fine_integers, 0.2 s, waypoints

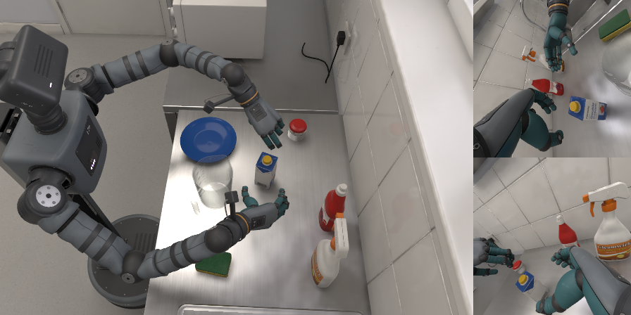R 592 -79 176, 0 87 -49, 100 -4 -7, 84, tips 15 -3 124, 21 97 126, 4 96 125, -12 97 122, -28 97 106. L 607 88 201, 35 19 -92, -50 87 -1, 41, tips 15 -19 124, 23 -74 125, 6 -76 125, -10 -40 66, -21 -39 60. Camera 545 -541 1059, -3 54 -84, 100 5 -1
59182,-7902,17609,-16306,-14945,-8790,8403,1498,-257,12415,2103,9659,12562,405,9632,12529,-1244,9690,12164,-2794,9661,10630,60694,8767,20112,-7056,26511,1301,4118,1529,-1901,12407,2344,-7440,12473,603,-7598,12498,-962,-4017,6595,-2102,-3901,5961

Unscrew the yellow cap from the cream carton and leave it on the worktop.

60998,-3802,12609,-16044,-15847,-8570,8423,1466,-280,12420,2098,9601,12548,403,9666,12528,-1248,9737,12168,-2807,9622,10643,60784,6782,18612,-8931,29012,453,4374,1531,-1724,12399,2329,-7667,12485,604,-7684,12485,-1022,-4037,6637,-2141,-3900,6002
